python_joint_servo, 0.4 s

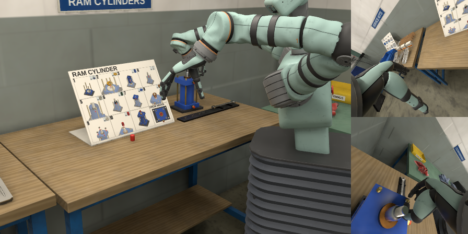R joints 116 58 -122 66 -113 135 -66, 533 -376 162, 0 0 -100, -83 -56 0, 8, tips 14 24 90, 15 52 91, 5 37 55. L joints 74 147 -50 132 129 -69 57, 329 436 308, 0 0 -100, -94 -35 0, 81, tips 13 10 103, 18 -89 104, 3 -90 105. Torso joints 204. Base. Camera 25 1327 576, 32 -89 -33, -94 -35 1
right.servo_j([2.022, 1.005, -2.125, 1.144, -1.979, 2.353, -1.158])
right.gripper.move(0.008)
right.move_thumb(0.014, 0.024, 0.090)
right.move_index(0.015, 0.052, 0.091)
right.move_middle(0.005, 0.037, 0.055)
left.servo_j([1.287, 2.566, -0.873, 2.299, 2.246, -1.208, 0.999])
left.gripper.move(0.081)
left.move_thumb(0.013, 0.010, 0.103)
left.move_index(0.018, -0.089, 0.104)
left.move_middle(0.003, -0.090, 0.105)
torso.move(0.204)
base.move(0.000, 0.000, 0.000)

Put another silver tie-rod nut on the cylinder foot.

right.servo_j([2.159, 1.001, -2.208, 1.156, -1.993, 2.446, -1.279])
right.gripper.move(0.012)
right.move_thumb(0.014, 0.022, 0.090)
right.move_index(0.014, 0.057, 0.091)
right.move_middle(0.005, 0.037, 0.061)
left.servo_j([1.288, 2.567, -0.875, 2.299, 2.246, -1.207, 0.998])
